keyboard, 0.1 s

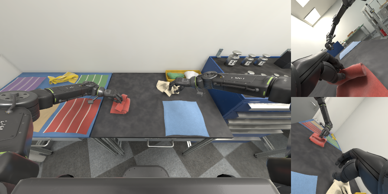R 175 446 428, -34 93 15, -84 -37 40, 20, tips 13 23 105, 20 56 106, 5 55 105, -8 34 55, -18 33 50. L -171 517 391, 50 87 -3, -86 50 4, 4, tips 12 -29 105, 21 -44 106, 5 -46 106, -8 -36 47, -18 -35 43. Base. Head 0 50. Camera 1377, 0 77 64, 100 0 0

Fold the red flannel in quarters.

L> d1 f3 j1 x4
